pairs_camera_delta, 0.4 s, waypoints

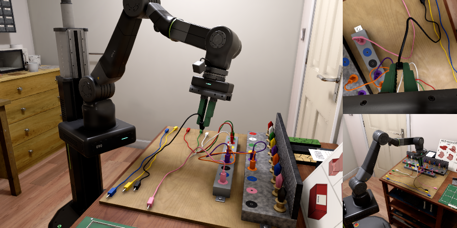R 91 21 745, -21 97 16, -81 -26 52, 11. Camera 407, 0 -95 -30

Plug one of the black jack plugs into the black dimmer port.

position x=+61 y=+31 z=-22 rotation rx=-15.2 ry=+2.7 rz=+8.0 grip=-11
